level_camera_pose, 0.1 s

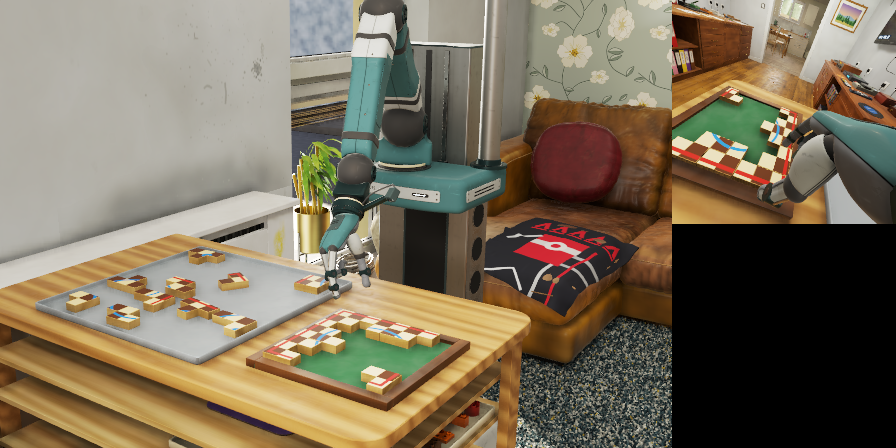R 27 528 1458, 27 93 -26, -69 0 -73, 44, tips 16 6 124, 15 87 126, 6 43 74. Base. Camera 610, 0 27 96, 100 0 0
R507632615527593474431500427044t500500500i500500500m500500500 B500500500

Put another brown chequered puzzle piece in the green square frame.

R494632625522594476426500432044t500501500
